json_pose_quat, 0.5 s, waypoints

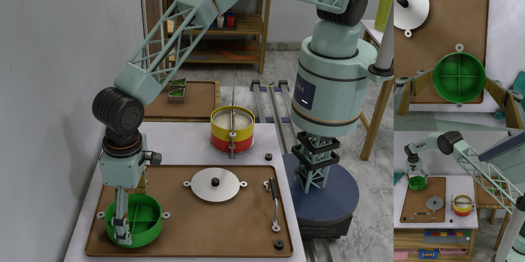R 966 412 53, 0 0 -100, 51 86 0, 148. Base. Camera 1088 1148 867, -31 -75 -59, -92 38 0
{"arm": {"position": [0.966, 0.412, 0.053], "rotation": [0.001, -0.266, -0.964, 0.000], "gripper": 0.148}, "base": [0.000, 0.000, 0.000]}

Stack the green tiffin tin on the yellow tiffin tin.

{"arm": {"position": [0.895, 0.358, 0.107], "rotation": [0.001, -0.400, -0.916, -0.001], "gripper": 0.138}}
